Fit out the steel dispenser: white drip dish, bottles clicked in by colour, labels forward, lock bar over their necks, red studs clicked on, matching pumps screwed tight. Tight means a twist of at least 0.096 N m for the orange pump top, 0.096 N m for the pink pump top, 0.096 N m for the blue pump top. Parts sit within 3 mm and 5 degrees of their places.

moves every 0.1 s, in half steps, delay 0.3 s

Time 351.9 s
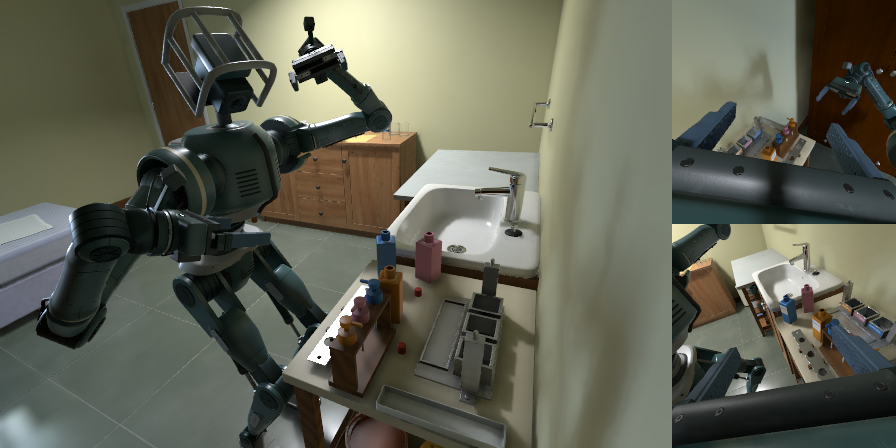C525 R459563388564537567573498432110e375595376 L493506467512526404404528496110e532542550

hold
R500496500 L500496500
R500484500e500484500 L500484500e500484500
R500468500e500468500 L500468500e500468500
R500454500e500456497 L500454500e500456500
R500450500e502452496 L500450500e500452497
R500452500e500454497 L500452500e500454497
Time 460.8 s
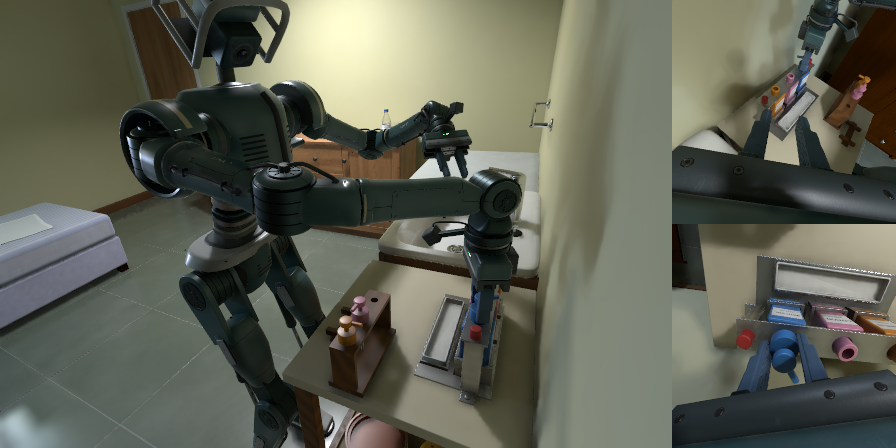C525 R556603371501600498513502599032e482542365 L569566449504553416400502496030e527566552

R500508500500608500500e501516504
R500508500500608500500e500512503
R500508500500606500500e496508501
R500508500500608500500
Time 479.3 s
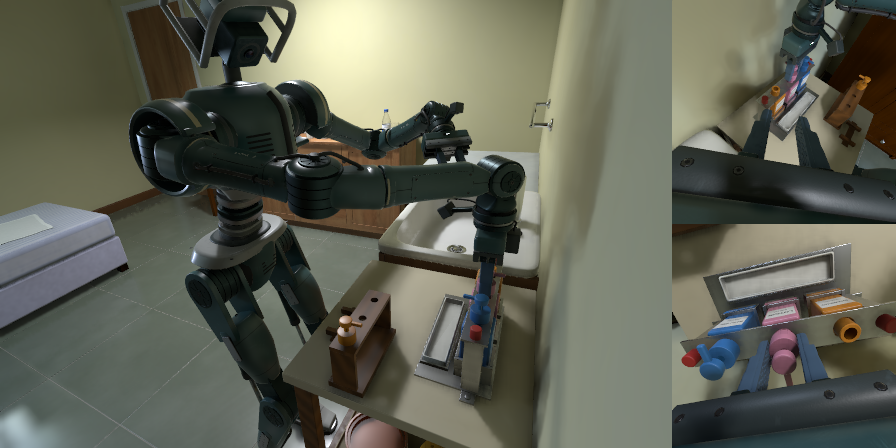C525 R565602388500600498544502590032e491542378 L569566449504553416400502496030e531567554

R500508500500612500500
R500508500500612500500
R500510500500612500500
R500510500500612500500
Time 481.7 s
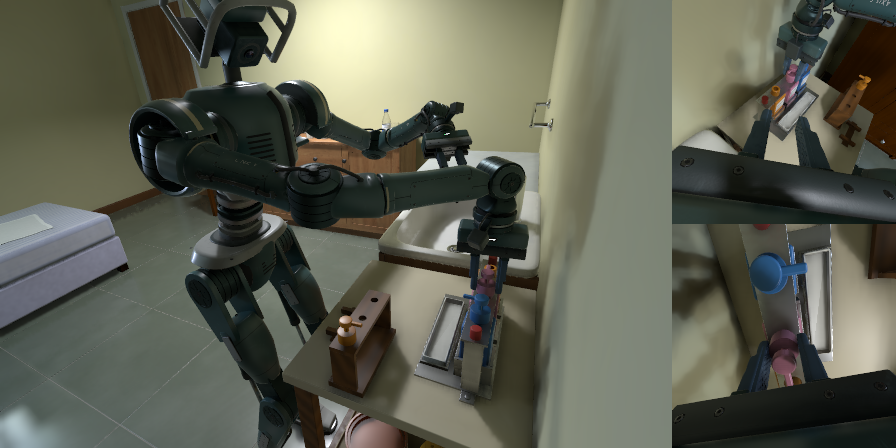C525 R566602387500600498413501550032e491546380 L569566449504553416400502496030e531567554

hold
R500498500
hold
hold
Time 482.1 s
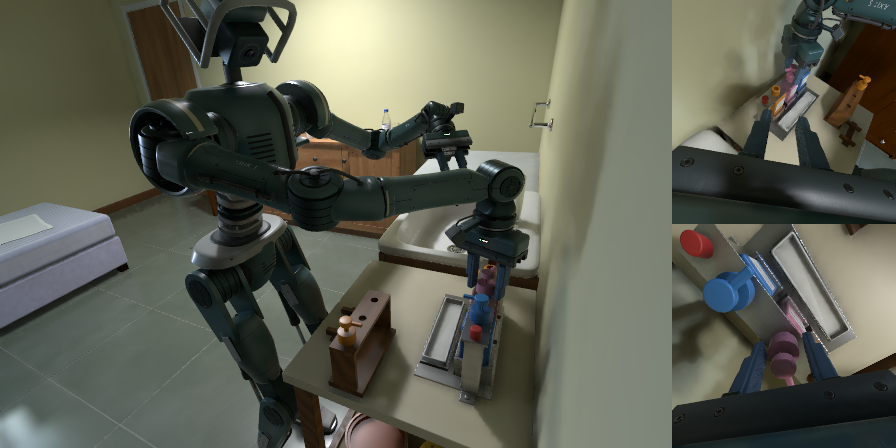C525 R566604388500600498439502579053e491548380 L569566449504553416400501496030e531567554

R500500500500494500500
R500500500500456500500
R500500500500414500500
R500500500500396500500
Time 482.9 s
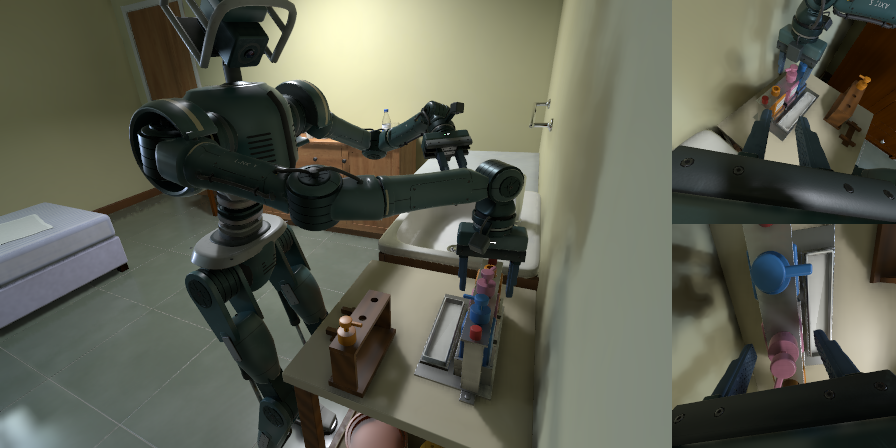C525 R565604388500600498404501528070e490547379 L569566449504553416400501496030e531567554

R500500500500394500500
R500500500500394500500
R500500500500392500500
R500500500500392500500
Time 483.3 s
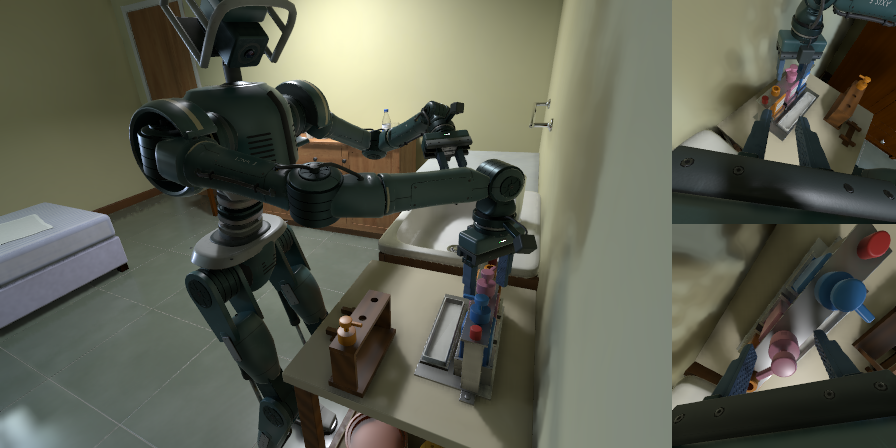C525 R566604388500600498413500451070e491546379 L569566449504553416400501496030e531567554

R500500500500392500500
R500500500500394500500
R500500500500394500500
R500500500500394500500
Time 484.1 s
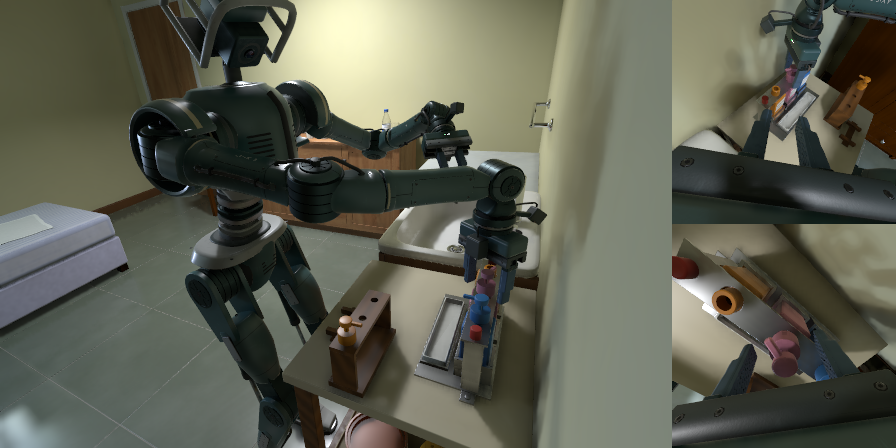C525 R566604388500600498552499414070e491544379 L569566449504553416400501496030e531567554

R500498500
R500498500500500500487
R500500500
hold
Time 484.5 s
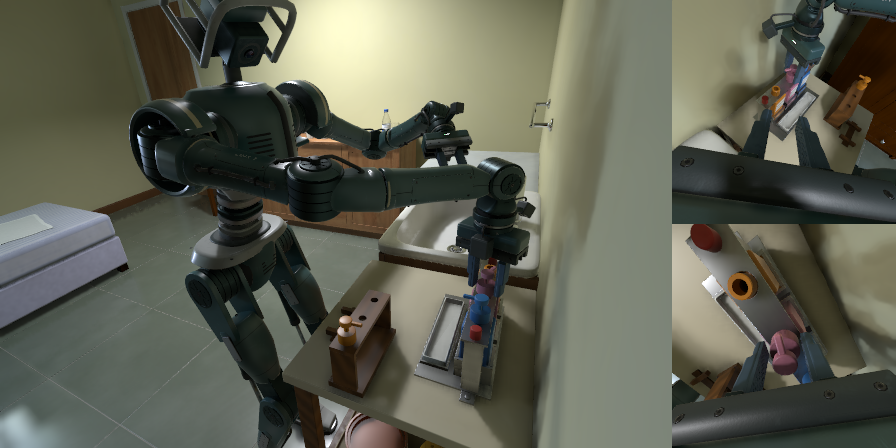C525 R565603388500600498567499426040e491543379 L569566449504553416400501496030e531567554

hold
R500500500500500500494
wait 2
R499500501500546500500
R499500501500592500500
R499500501500608500500
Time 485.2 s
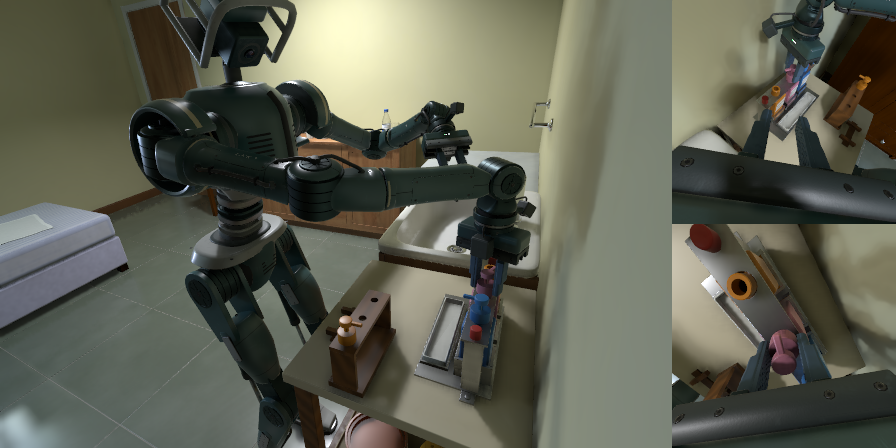C525 R566603388500600498567499426032e491543379 L569566449504553416400501496030e531567554

R500500500500610500500e501510504
R500500500500610500500
R500500500500610500500
R499500501500610500500
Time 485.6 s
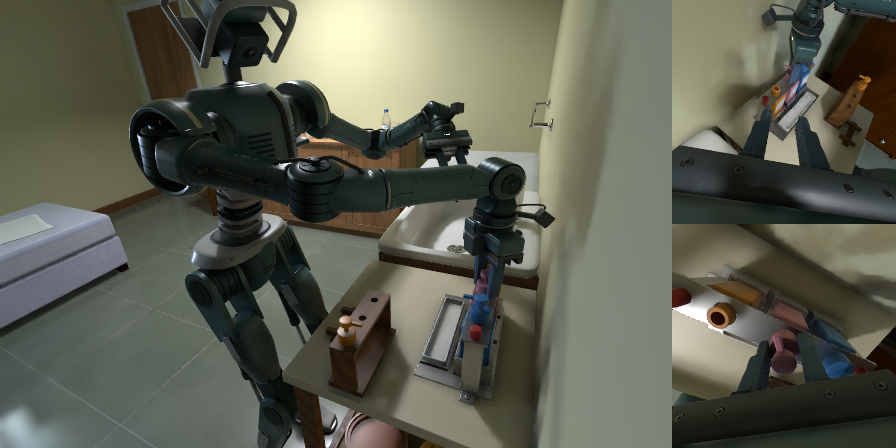C525 R566603388500600498510498400032e491543379 L569566449504553416400501496030e531567554

R499500501500610500500
R500502500500610500500
R500502500500610500500
R500502500500610500500
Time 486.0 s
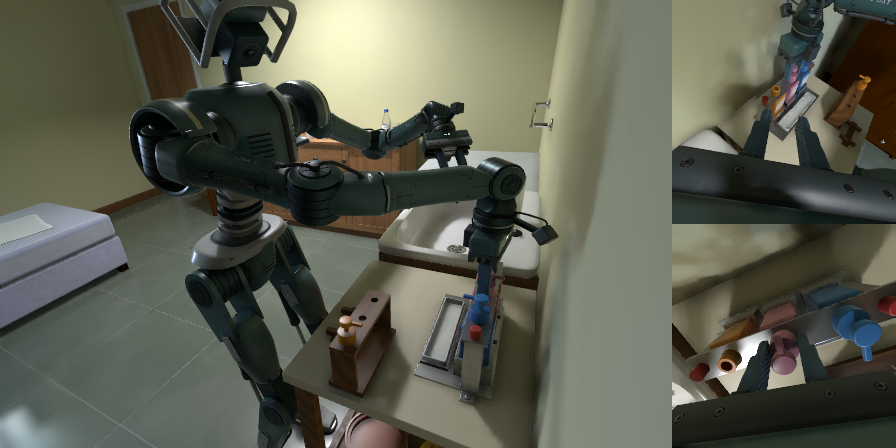C525 R566603388500600498433499426032e491545379 L569566449504553416400501496030e531567554

R500502500500610500500
R500502500500610500500
R500502500500606500500
R500502500500584500500
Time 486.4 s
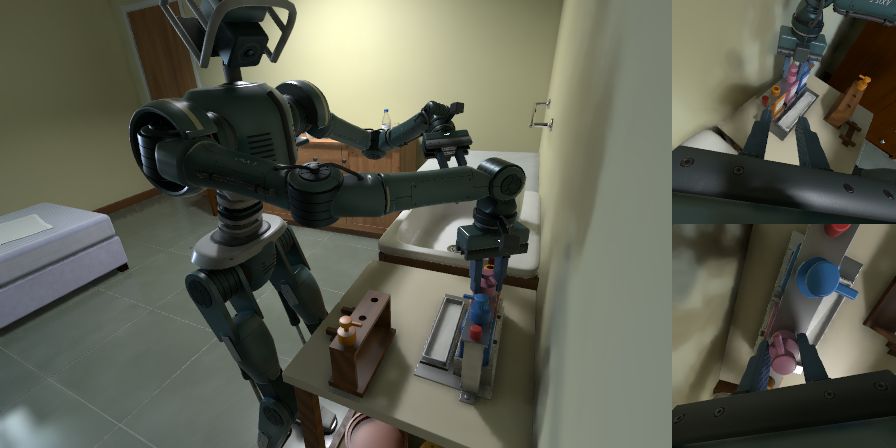C525 R566603388500600498400500499032e491546380 L569566449504553416400501496030e531567554

R500502500500558500538
R500502500500532500500
R500500500
hold
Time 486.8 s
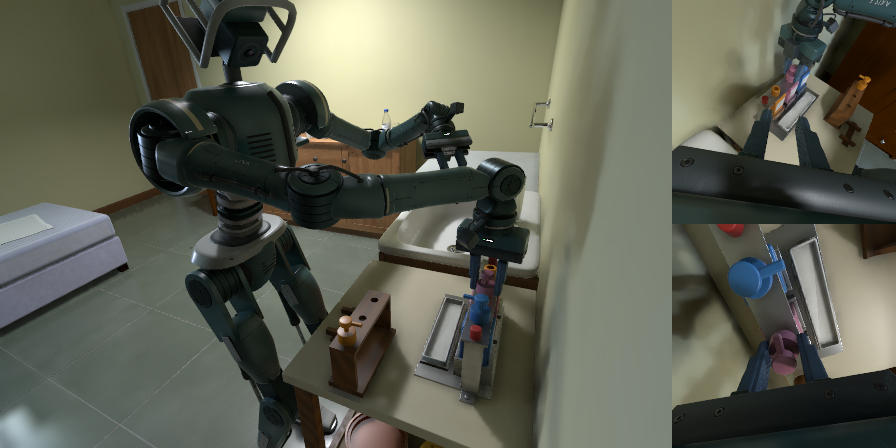C525 R566603388500600498422501563033e491546380 L569566449504553416400501496030e531567554

hold
hold
R500500500500492500500
R500500500500456500500
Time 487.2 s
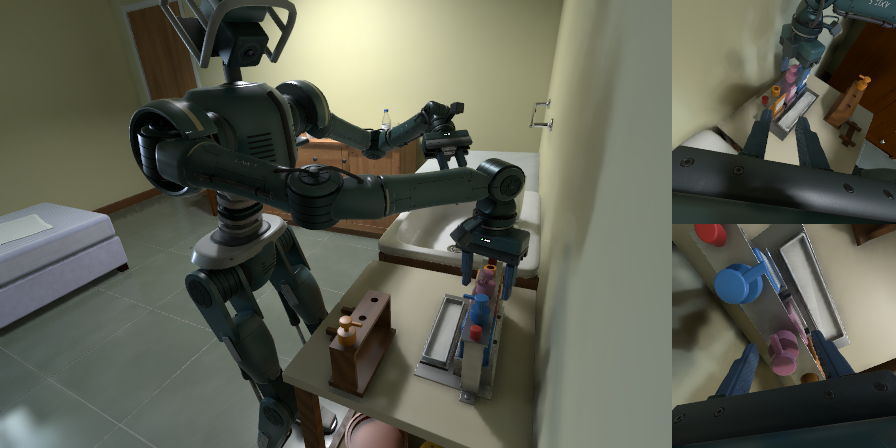C525 R566603388500600498428501570069e491547380 L569566449504553416400501496030e531567554

R500500500500416500500
R500500500500396500500
R500500500500394500500
R500500500500392500500
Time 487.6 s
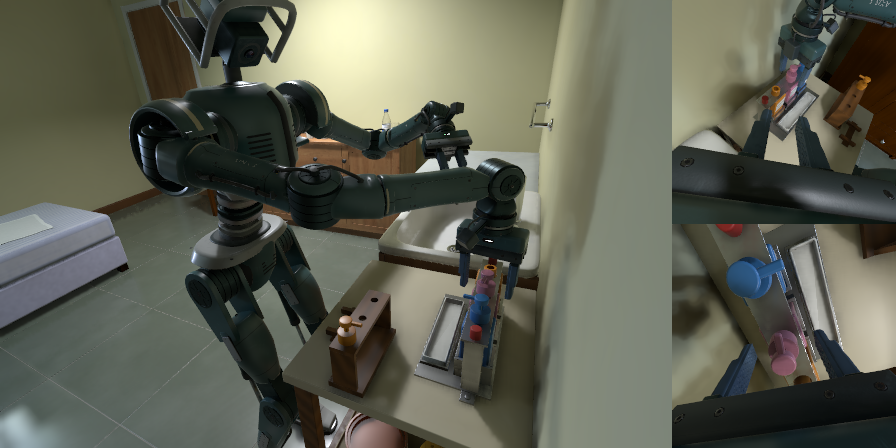C525 R566603388500600498410501543070e491546380 L569566449504553416400501496030e531567554

R500500500500392500500
R500500500500394500500
R500500500500394500500
R500498500500392500500
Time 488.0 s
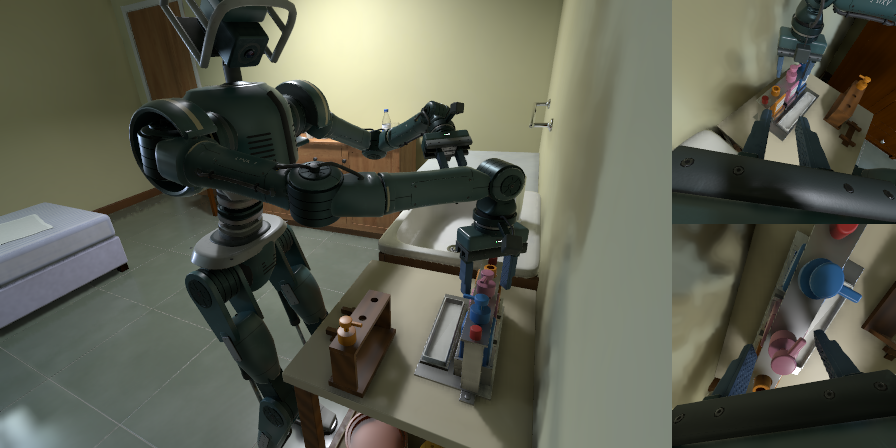C525 R565603388500600498407499465070e491545379 L569566449504553416400501496030e531567554

R500500500500392500500
R500500500500392500500
R500500500500394500500
R500500500500394500500
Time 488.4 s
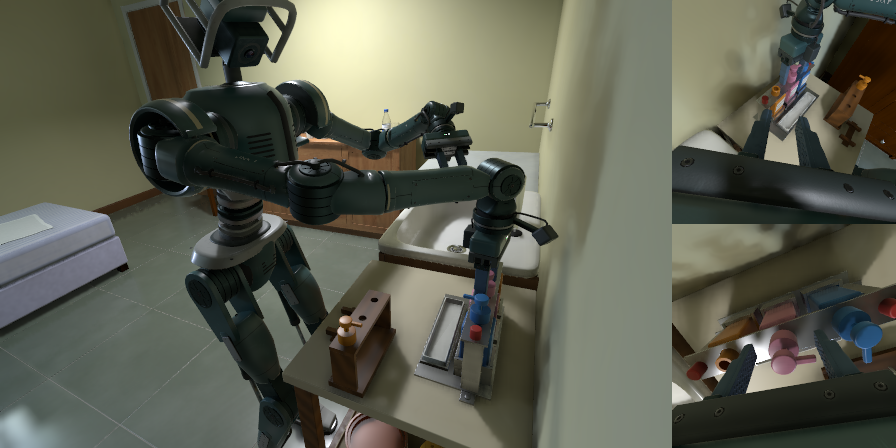C525 R565603388500600498452498412070e491544379 L569566449504553416400501496030e531567554

R500500500501392501500
R500500500501392501500
R501500501500392500500
R501500501501392499500
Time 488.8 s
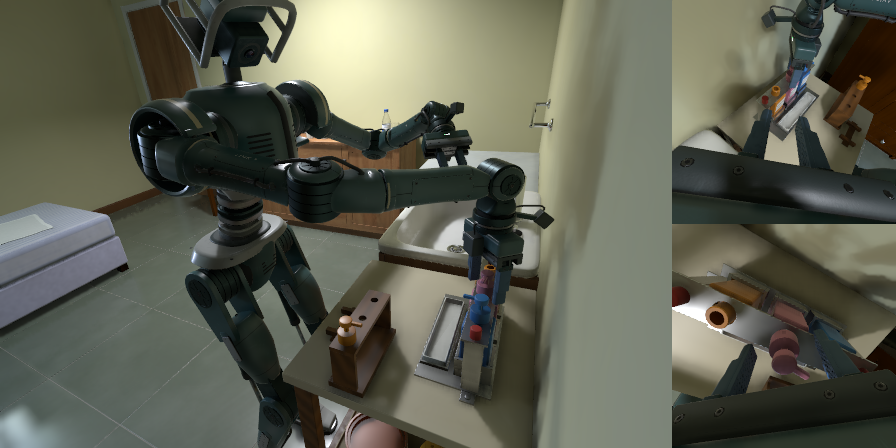C525 R565603388500600498539499408070e491543379 L569566449504553416400501496030e531567554

R500500500501400499500
R499500499500438500500
R500500500500478500500
hold
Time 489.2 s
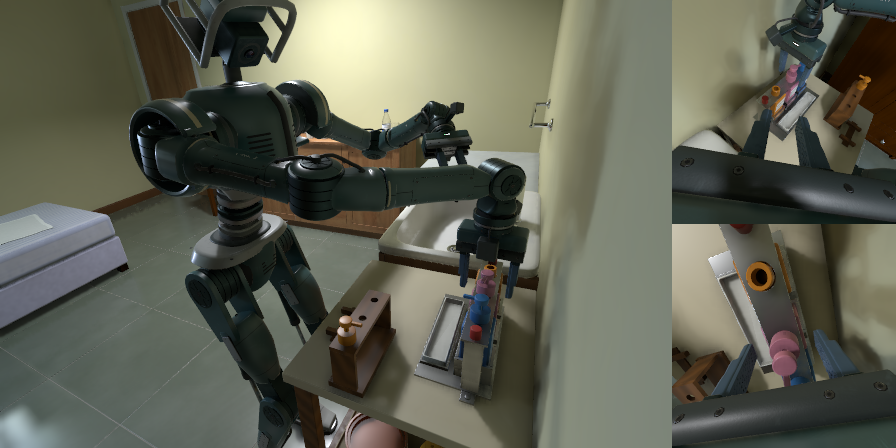C525 R566603388500600499589499455070e491543379 L569566449504553416400501496030e531567554

R500500500500500500470
hold
hold
hold
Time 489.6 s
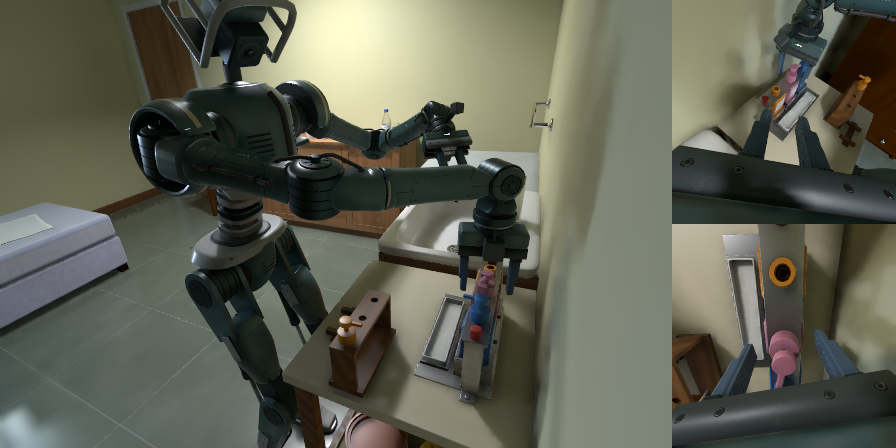C525 R566603388500600499596499473069e491543379 L569566449504553416400501496030e531567554

hold
hold
R500500500500500500487
hold
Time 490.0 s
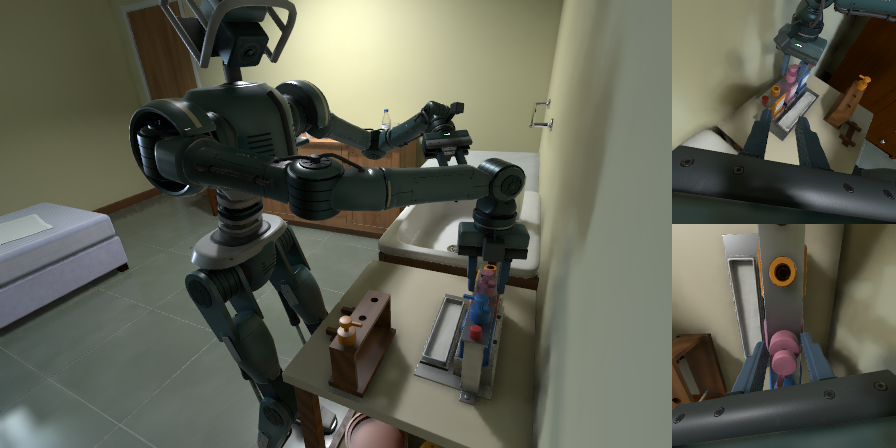C525 R566603388500600498596500472040e491543379 L569566449504553416400501496030e531567554

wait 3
R500500500500500500494
hold
hold
R500500500500546500500
R500500500500592500500e499510501
R500500500500610500500
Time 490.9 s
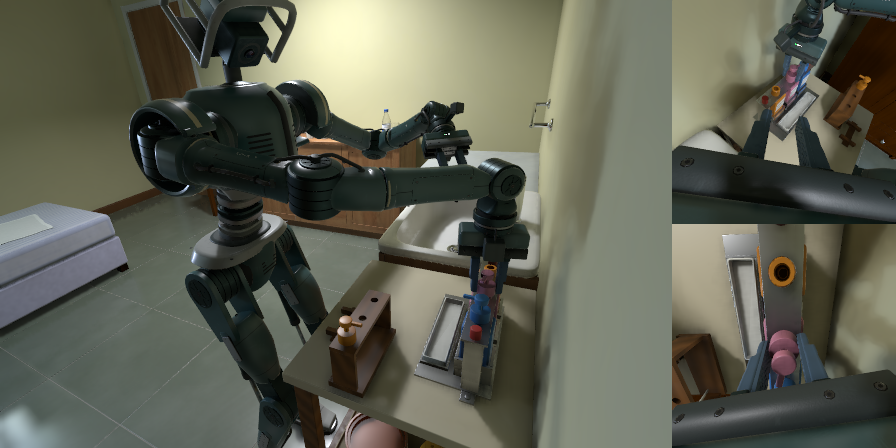C525 R566603388500600498596499472032e491543379 L569566449504553416400501496030e531567554

R500500500500610500500
R499500501500610500500
R499500501500610500500
R499500501500610500500
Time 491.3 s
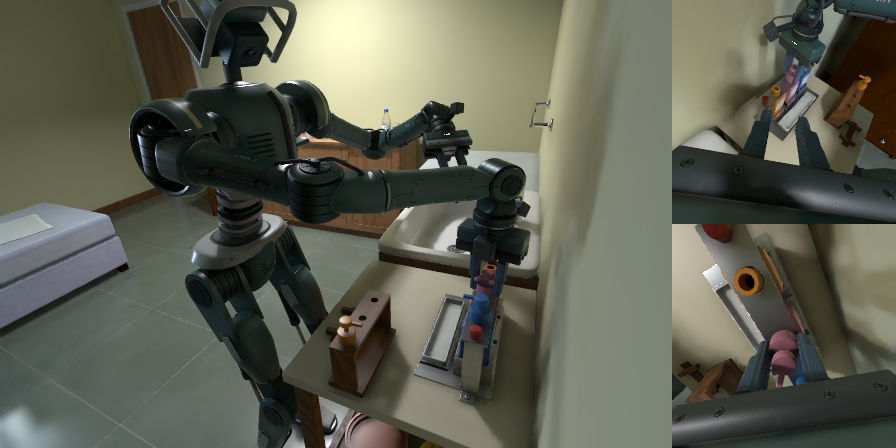C525 R566603388500600499568499427032e491544379 L569566449504553416400501496030e531567554

R499500501500610500500
R499500501500610500500
R499500501500610500500
R499500501500610500500
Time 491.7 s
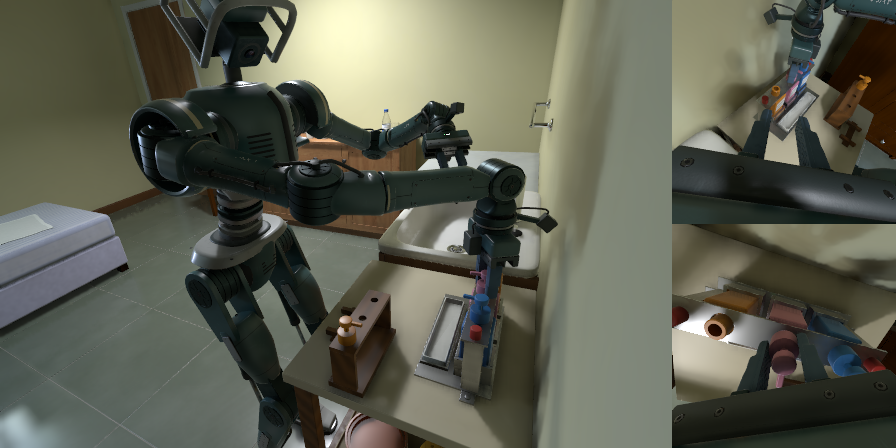C525 R566603388500600498492498400032e491544379 L569566449504553416400501496030e531567554

R499500501500610500500
R499500501500610500500
R499500501500610500500
R500500500500610500500
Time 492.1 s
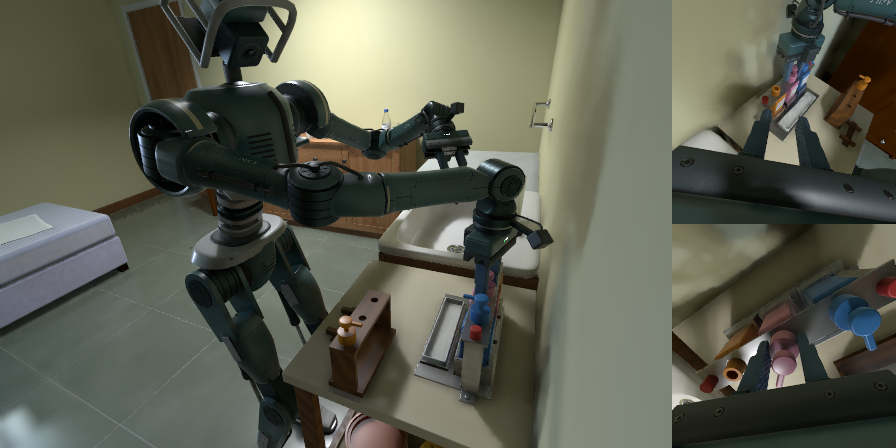C525 R566603388500600498421499438032e491545379 L569566449504553416400501496030e531567554

R500500500500610500500
R500500500500610500500
R500500500500606500500
R500500500500586500500
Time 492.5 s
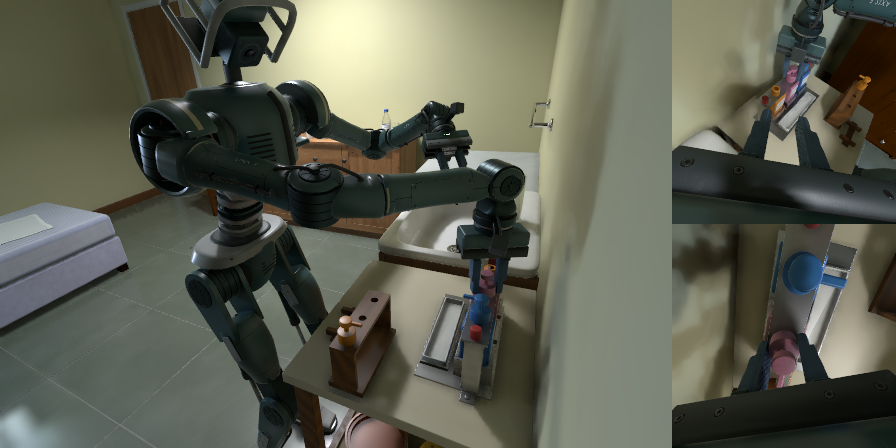C525 R566604388500600498403501526032e491546380 L569566449504553416400501496030e531567554

R500500500500560500538e501508504
R500500500500532500500
hold
hold
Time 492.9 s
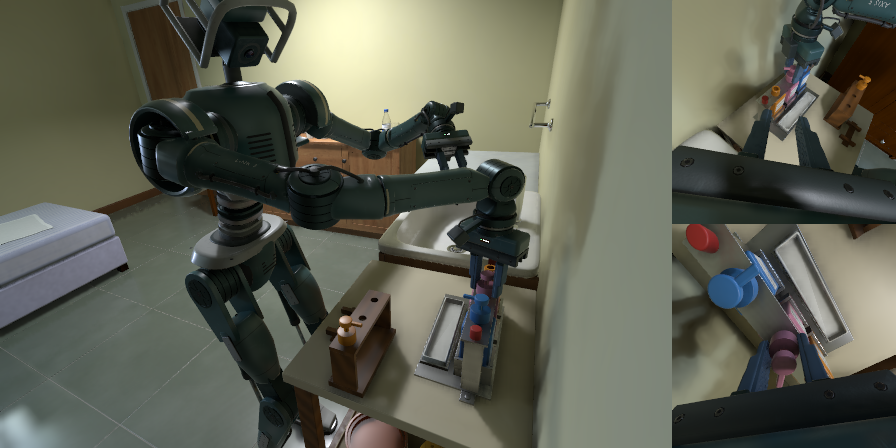C525 R566604388500600498439502579032e491547380 L569566449504553416400501496030e531567554

hold
hold
R500500500500492500500
R500500500500454500500
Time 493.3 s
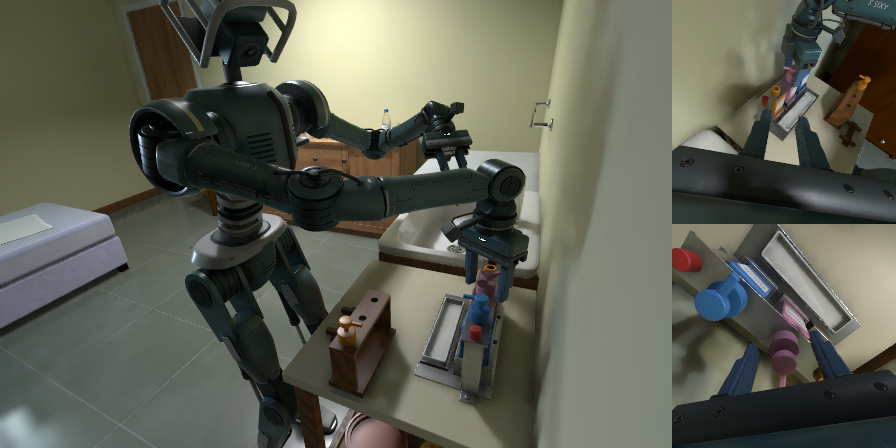C525 R566604388500600498450502587069e491548380 L569566449504553416400501496030e531567554

R500500500500414500500
R500500500500396500500
R500500500500394500500
R500500500500394500500
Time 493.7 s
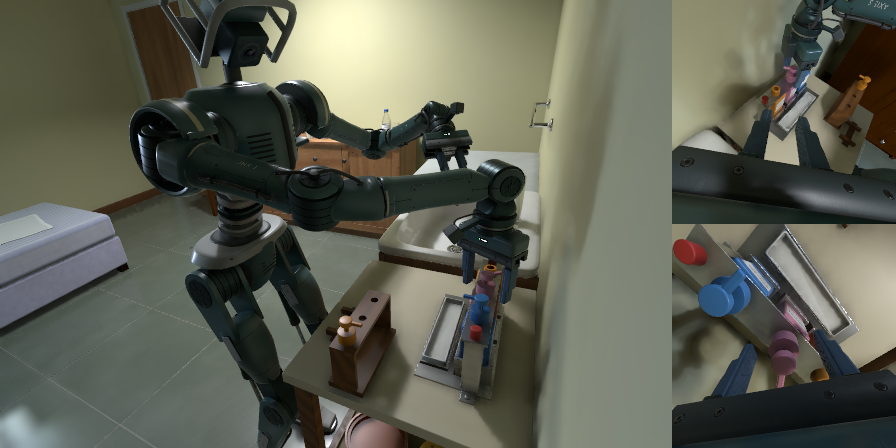C525 R566604388500600498438501579070e491547380 L569566449504553416400501496030e531567554

R500498500500392500500
R500500500500392500500
R500500500500392500500
R500500500500392500500
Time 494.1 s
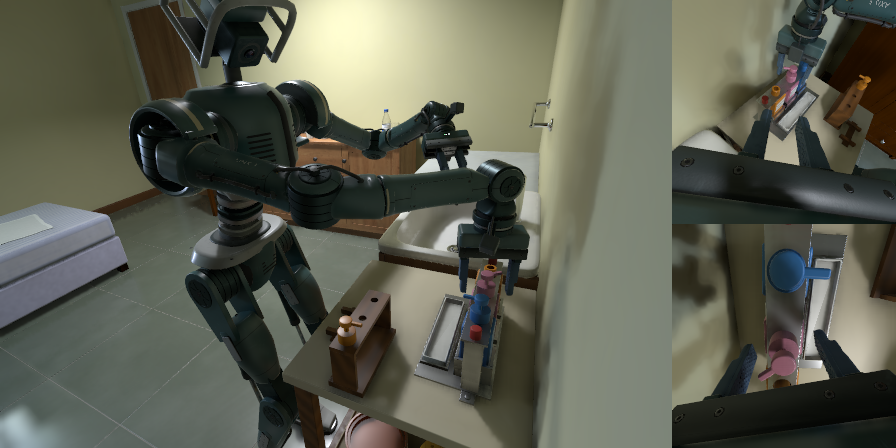C525 R566604388500600498401500512070e491546380 L569566449504553416400501496030e531567554

R500500500500392500500
R500500500500394500500
R500500500500394500500
R500500500500392500500
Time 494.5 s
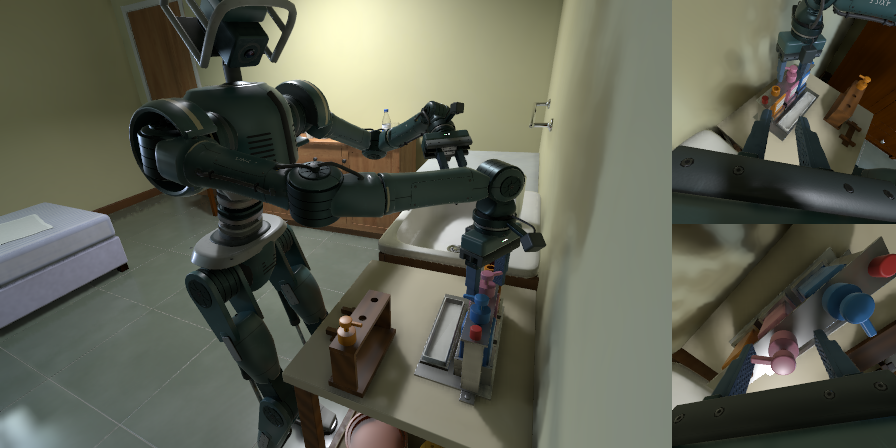C525 R565604388500600498423499436070e491545379 L569566449504553416400501496030e531567554

R500500500501392501500
R500500500500392500500
R501500501500392500500
R500500500500392500500
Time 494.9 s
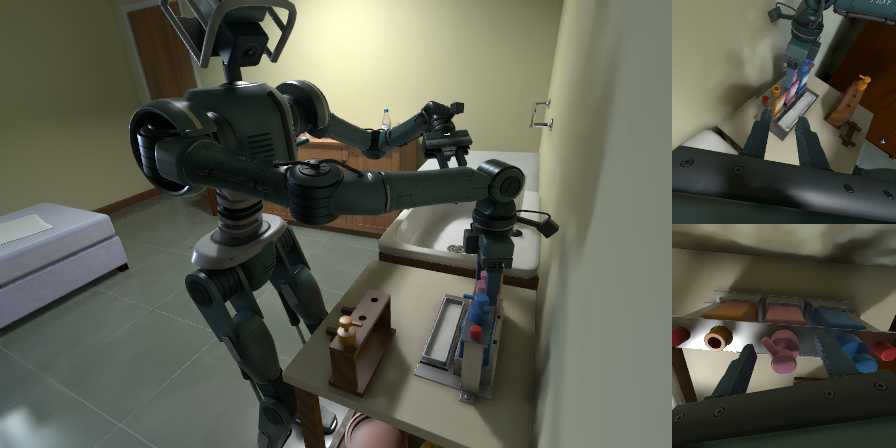C525 R565604388500600498493498400070e491544379 L569566449504553416400501496030e531567554

R500500500500394500500
R500500500500394500500
R500500500501392501500
R500500500501392501500
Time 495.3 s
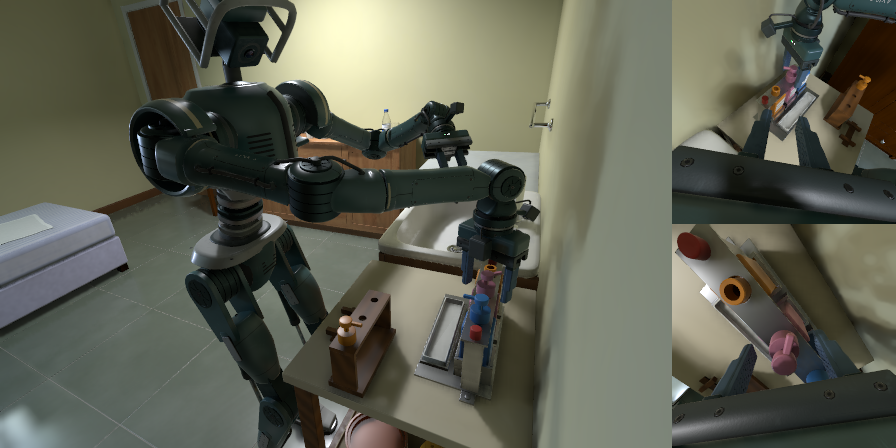C525 R565604388500600498574499433070e491543379 L569566449504553416400501496030e531567554

R500500500500394500500
R500500500500392500500
R500500500500392500500
R501500501500394500500
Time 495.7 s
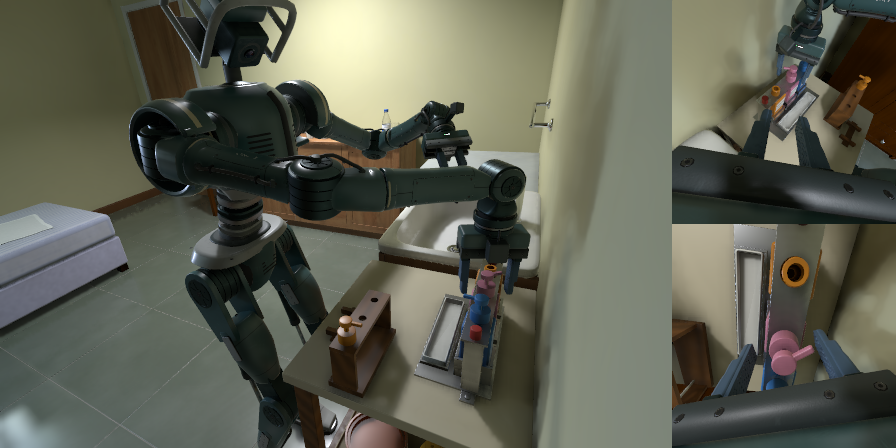C525 R566604388500600498600500497070e491543379 L569566449504553416400501496030e531567554

R500500500500392500500
R500500500500392500500
R500500500500400500500
R500500500500438500500
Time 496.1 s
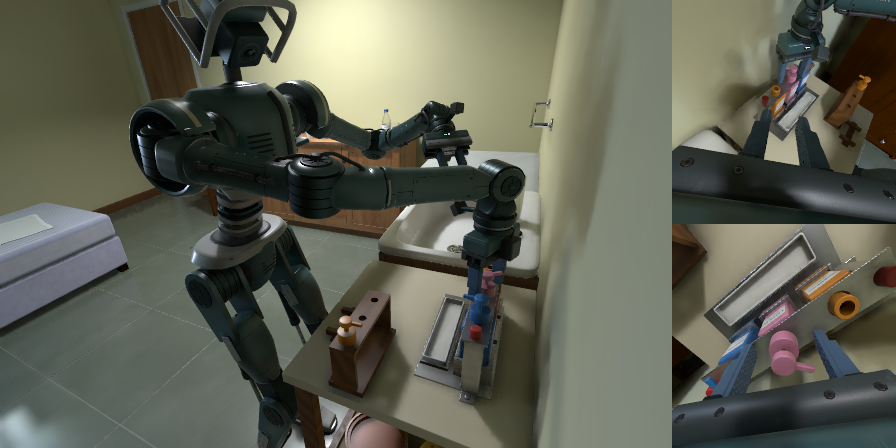C525 R566604388500600498571501570070e491542379 L569566449504553416400501496030e531567554

R500500500500478500500
hold
R500500500500500500470
hold
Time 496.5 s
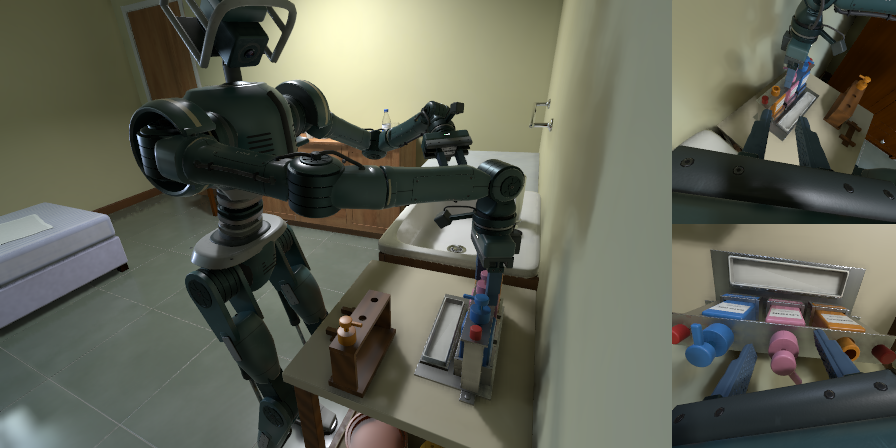C525 R566604388500600498511502599070e491542379 L569566449504553416400501496030e531567554

R500498500
hold
hold
hold
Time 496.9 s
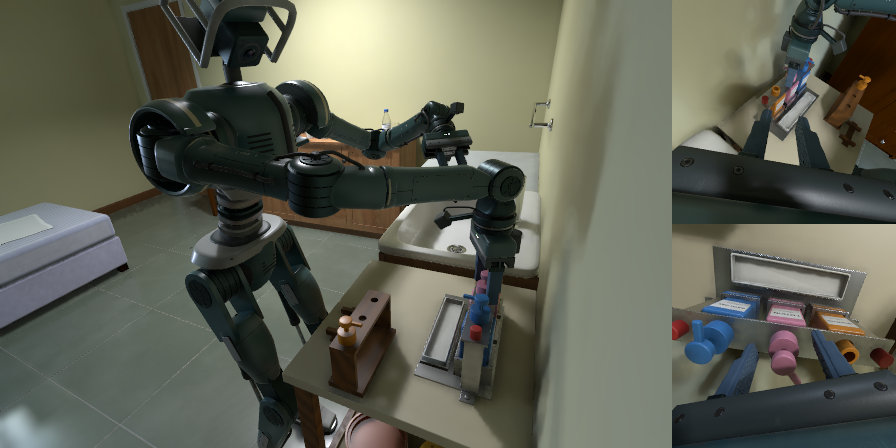C525 R566604388500600498510502599060e491542379 L569566449504553416400501496030e531567554

R500500500500500500487
hold
hold
hold
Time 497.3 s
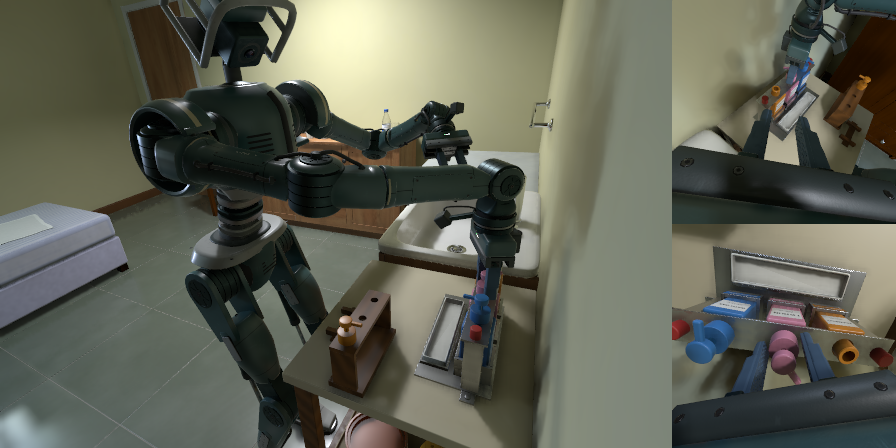C525 R566603388500600498511502599040e491542379 L569566449504553416400501496030e531567554

hold
R500500500500500500495
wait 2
R500500500500546500500
R500500500500590500500
R500502500500606500500
R500502500500608500500e500510503
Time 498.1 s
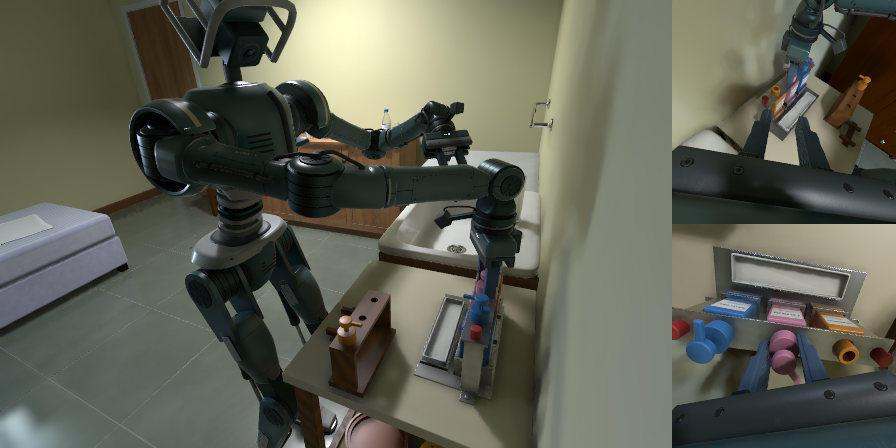C525 R566603387500600498511502599032e491542379 L569566449504553416400501496030e531567554

R500502500500608500500
R500502500500606500500
R500502500500608500500
R500502500500608500500
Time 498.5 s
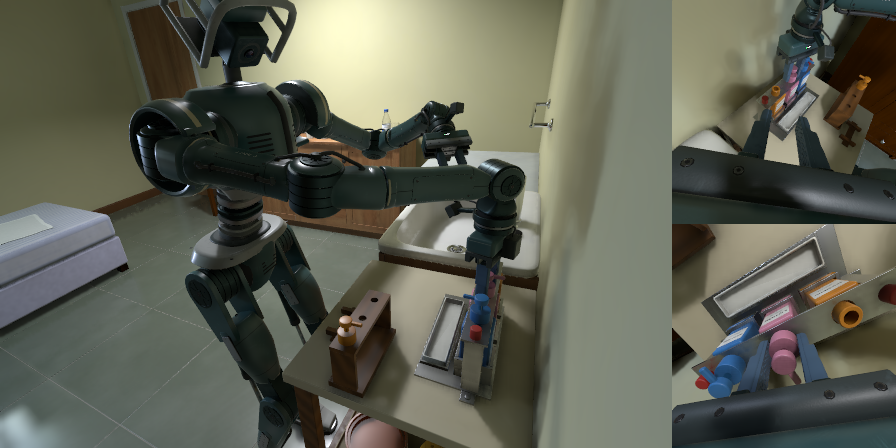C525 R566604388500600498581501559032e491543379 L569566449504553416400501496030e531567554

R500502500500608500500
R500502500500608500500
R500502500500608500500
R500502500500608500500
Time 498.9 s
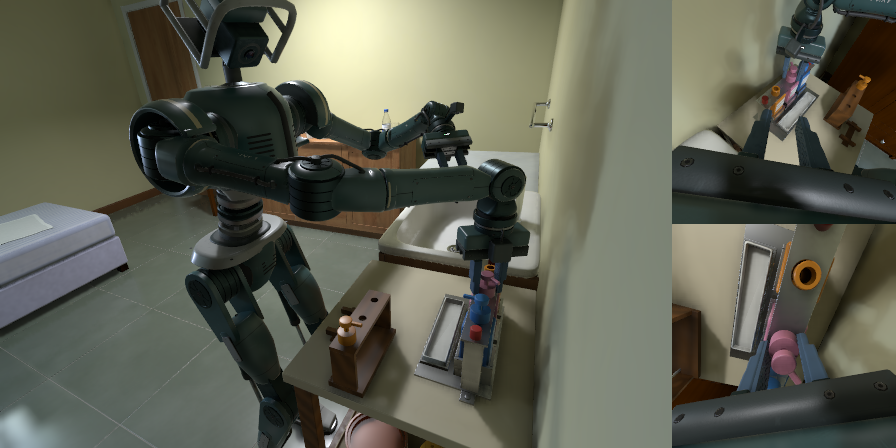C525 R566604388500600498600500492032e491543379 L569566449504553416400501496030e531567554

R500502500500608500500
R500502500500608500500
R499502501500608500500
R499502501500608500500
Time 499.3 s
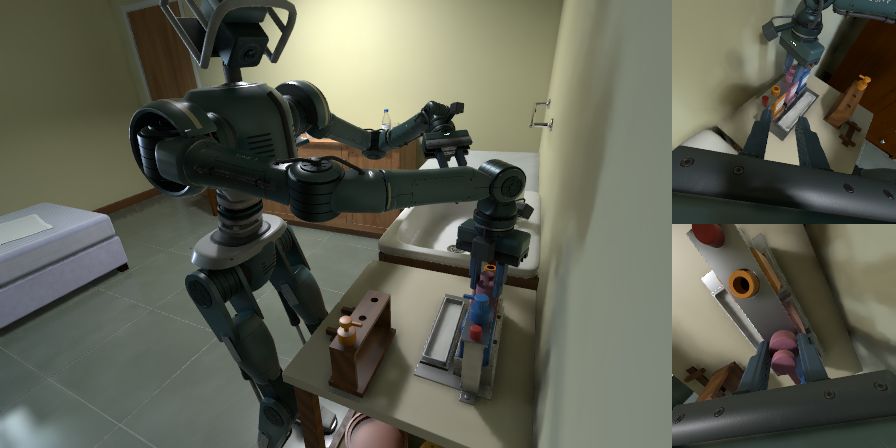C525 R566604388500600499555499416032e491544379 L569566449504553416400501496030e531567554

R500502500500608500500
R500502500500608500500
R500502500500608500500e500510503
R499502501500600500500
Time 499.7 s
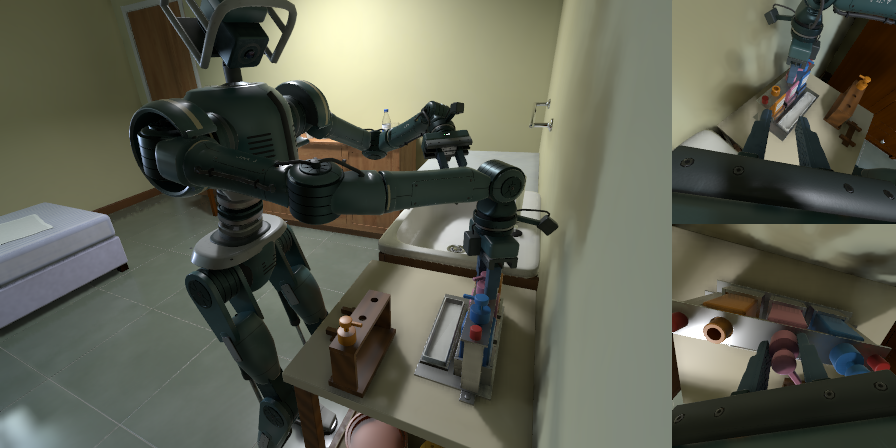C525 R566604388500600499477499403032e491544379 L569566449504553416400501496030e531567554

R499502501500564500500
hold
hold
hold
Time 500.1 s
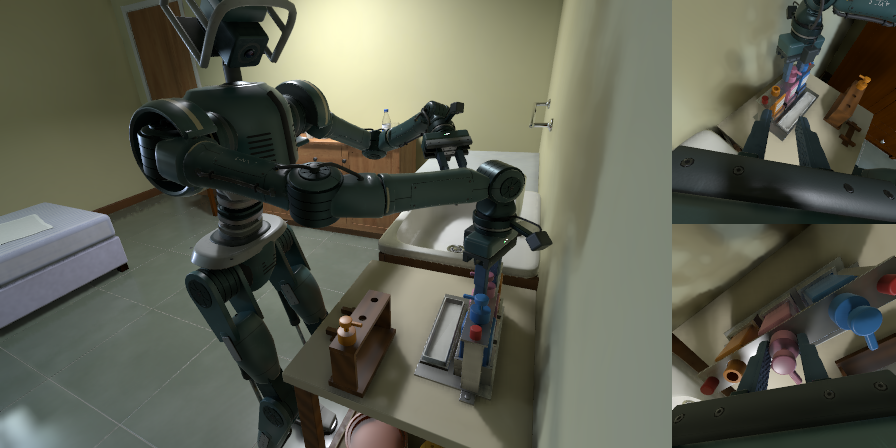C525 R566604388501600499421500438033e491546379 L569566449504553416400501496030e531567554

R501500499500502500514
hold
hold
R500500500
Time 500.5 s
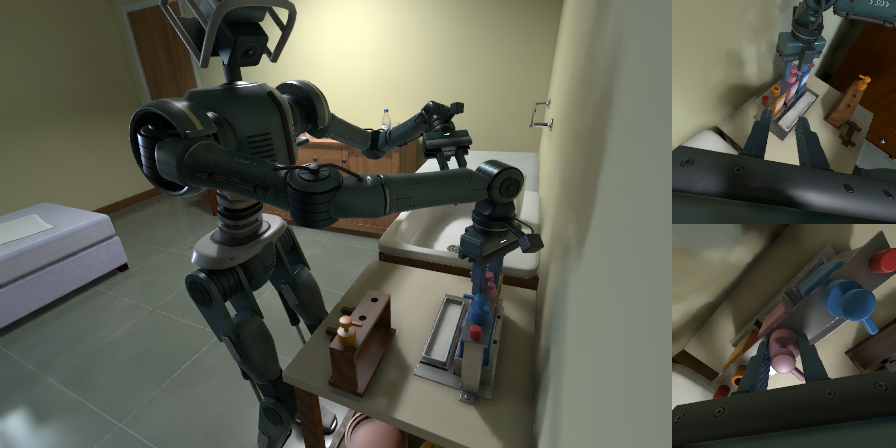C525 R565604388500600499416500446033e491546379 L569566449504553416400501496030e531567554

hold
hold
R500466500
R499436499499498501500
R492430491494490497500
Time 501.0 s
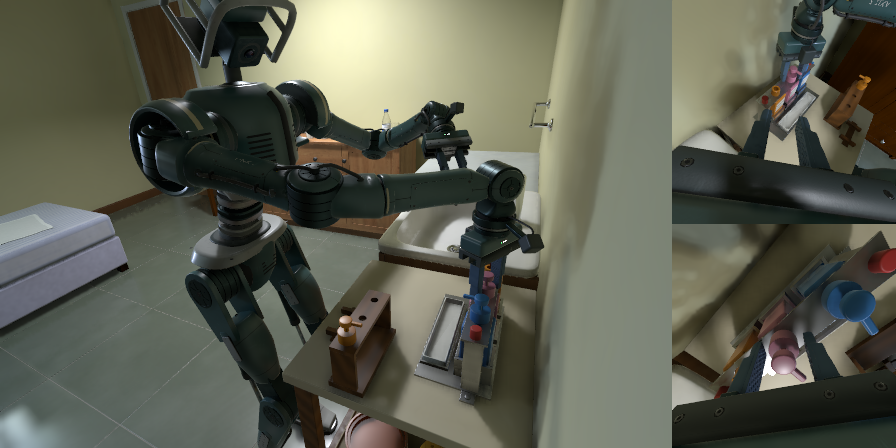C525 R566604388500600499415500447046e491546379 L569566449504553416400501496030e531567554

R482446484490480493534
R474464475488474490500
R470474470486470488500
R469480469485468487500
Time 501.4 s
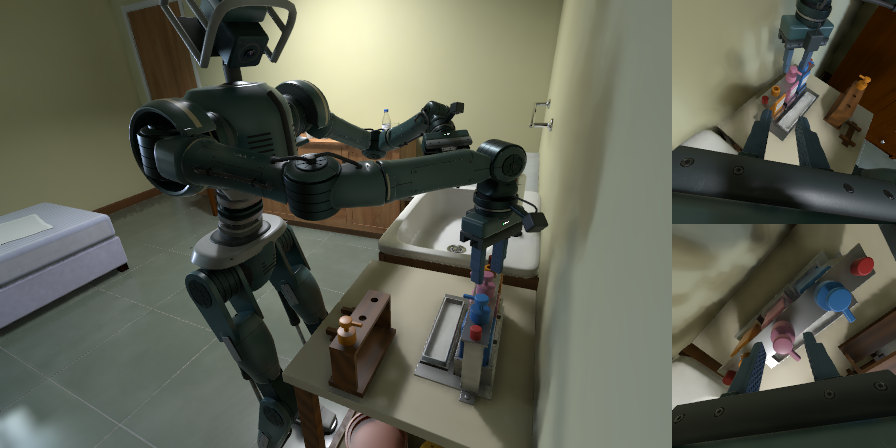C525 R565594387501600497417499444046e490541376 L569566449504553416400501496030e531567554

R469482472485468487500
R469482472486470485500
R469482472488470484500
R469484472491468484500
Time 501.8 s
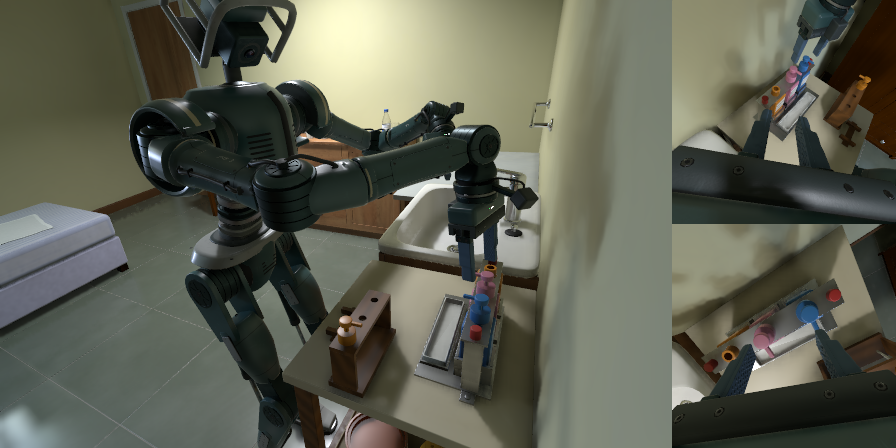C525 R559587381512599488431499428078e481540363 L569566449504553416400501496030e531567554

R469486472491468484500
R469484472491468481500
R467484473492468483500
R467482473494470481500
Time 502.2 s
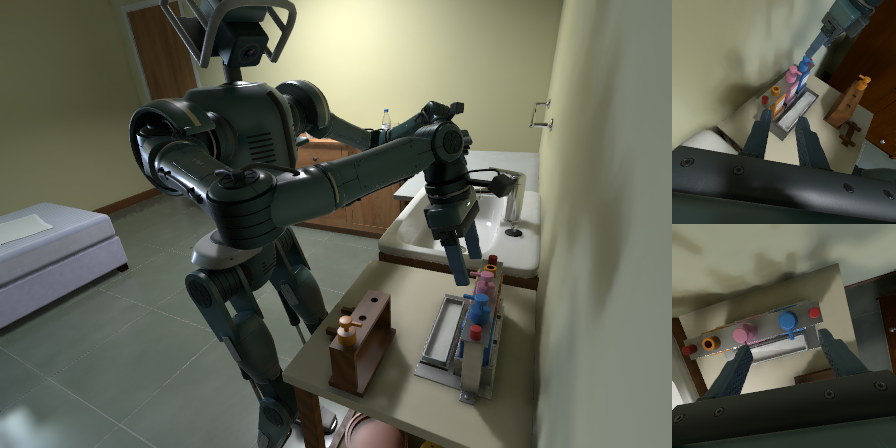C525 R552583375527595484450499413080e470539351 L569566449504553416400501496030e531567554

R469484475497470481500
R469484475497468481500
R468484477497468481500
R468484477498470480500
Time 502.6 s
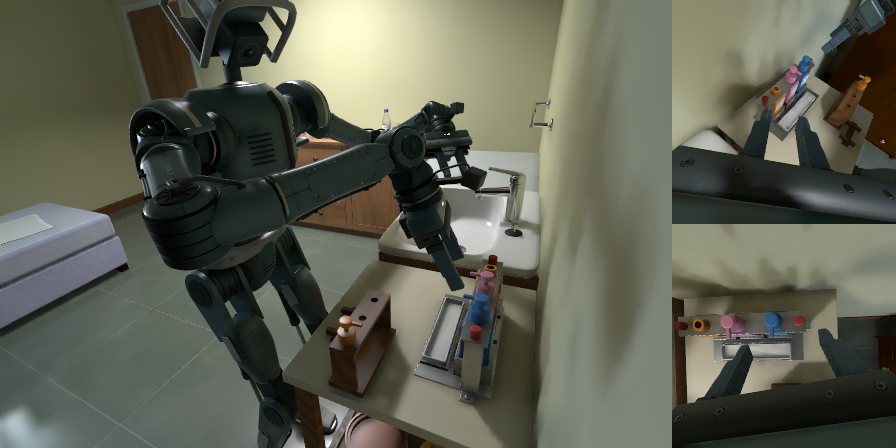C525 R545580369543589486472499404080e454539342 L569566449504553416400501496030e531567554

R467484476500470479500
R466482477501468480500
R466482477502468482500
R467484479504468480500
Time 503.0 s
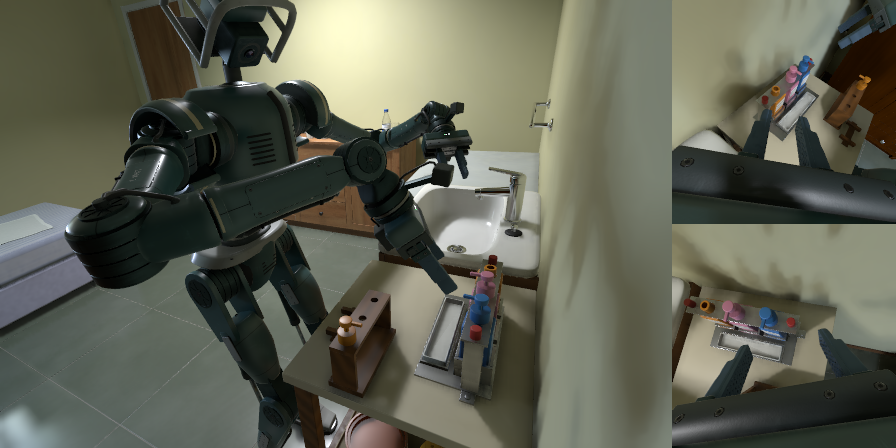C525 R538576364558582497495499400080e437540336 L569566449504553416400501496030e531567554

R465484480504468480500
R464484479505468482500
R464484479508468482500
R465484480508468482500
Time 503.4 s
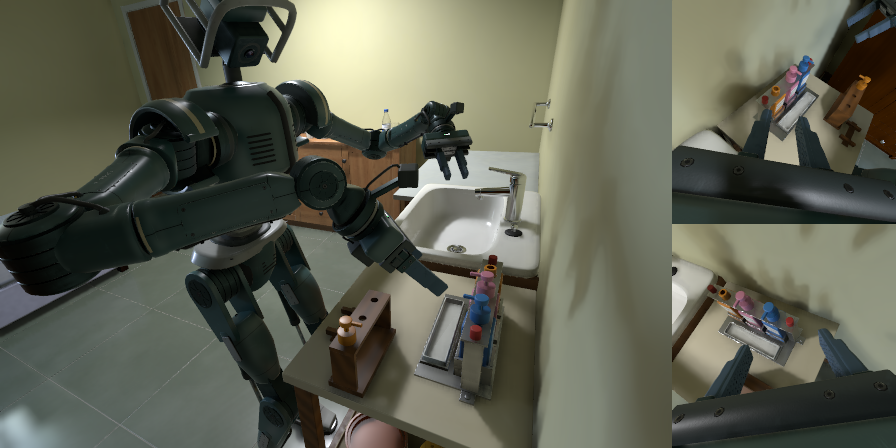C525 R530573359568572513519500402080e419539335 L569566449504553416400501496030e531567554

R467482482508470482500
R472484487506476486500
R481488491505484490500
R490494495503490494500
